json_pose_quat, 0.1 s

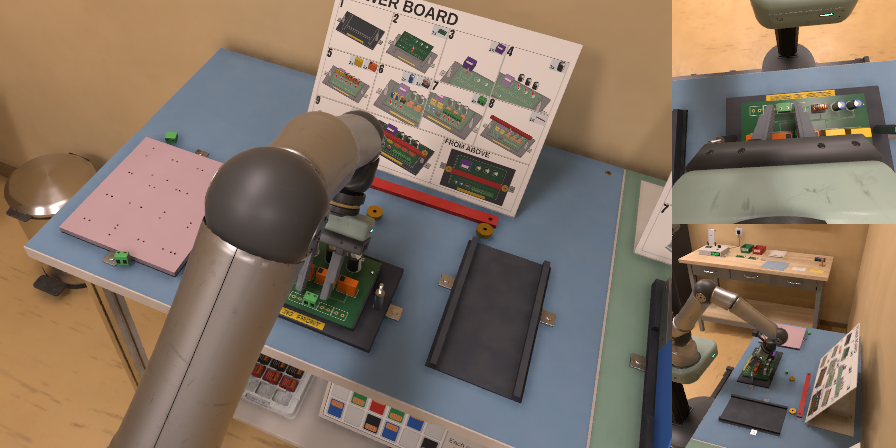R 447 -16 37, -60 -2 -80, -2 100 -1, 28. Base. Camera -12 -209 760, 61 22 -76, 40 -91 6
{"arm": {"position": [0.447, -0.016, 0.037], "rotation": [0.318, 0.011, -0.948, 0.007], "gripper": 0.028}, "base": [0.000, 0.000, 0.000]}

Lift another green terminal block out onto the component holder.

{"arm": {"position": [0.446, -0.007, 0.053], "rotation": [0.303, 0.022, -0.953, 0.002]}}
